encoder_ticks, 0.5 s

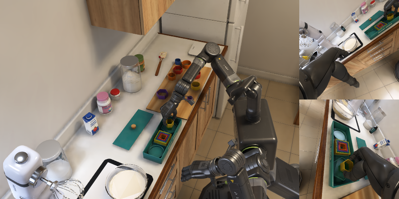R joints -41 131 59 121 96 -46 31, 451 -121 63, 0 1 -100, 76 65 0, 23, tips 15 20 124, 14 72 125, 7 45 62, -10 42 56, -22 42 51. L joints 141 79 -67 107 112 -112 20, 302 374 284, 0 0 -100, -94 34 0, 96, tips 15 12 123, 21 -106 124, 4 -106 125, -13 -107 122, -28 -104 102. Torso joints 202. Base. Camera 372 1023 1331, 11 -72 -69, -99 -10 -6
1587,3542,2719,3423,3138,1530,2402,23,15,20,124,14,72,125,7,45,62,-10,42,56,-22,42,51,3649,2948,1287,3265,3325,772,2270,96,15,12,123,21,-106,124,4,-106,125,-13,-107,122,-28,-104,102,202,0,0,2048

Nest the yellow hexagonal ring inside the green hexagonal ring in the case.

1576,3543,2705,3432,3109,1548,2419,8,16,34,121,16,57,122,7,44,63,-11,42,56,-21,42,51,3649,2948,1287,3265,3325,772,2270,96,15,12,123,21,-106,124,4,-106,125,-13,-107,122,-28,-104,102,202,0,0,2048
